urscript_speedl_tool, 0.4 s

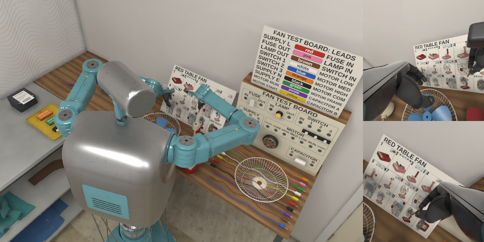R 130 1071 1172, -20 97 11, 57 3 82, 0, tips 16 35 125, 16 56 126, 6 45 63. L -40 1023 1155, 34 94 1, 4 0 -100, 42, tips 15 -18 124, 21 -75 125, 4 -75 125. Base. Camera 1281, 2 71 70, 100 -2 0

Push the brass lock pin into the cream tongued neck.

speedl(in_tool([0.000, 0.000, 0.000, 0.00, 0.00, 0.00]), a=5) # right
rq_move(255) # right
set_thumb([0.000, 0.000, 0.000]) # right
set_index([0.000, 0.000, 0.000]) # right
set_middle([0.000, 0.000, 0.000]) # right
speedl(in_tool([0.000, 0.000, 0.000, 0.00, 0.00, 0.00]), a=5) # left
rq_move(143) # left
set_thumb([0.000, 0.000, 0.000]) # left
set_index([0.000, 0.000, 0.000]) # left
set_middle([0.000, 0.000, 0.000]) # left
set_base([-0.156, -0.143, -0.303])
